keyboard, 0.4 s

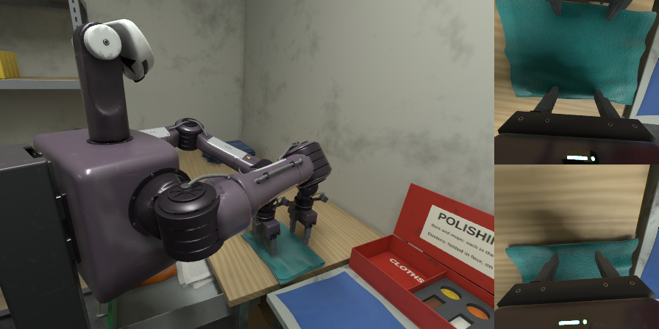R 211 574 814, -3 100 -2, 44 0 -90, 70. L 88 575 752, 11 99 6, 44 0 -90, 70. Base. Camera 1441, 1 34 94, 100 -3 0

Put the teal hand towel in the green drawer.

R> a3 f13 w4 q3 L> d7 f13 w3 q3 l1
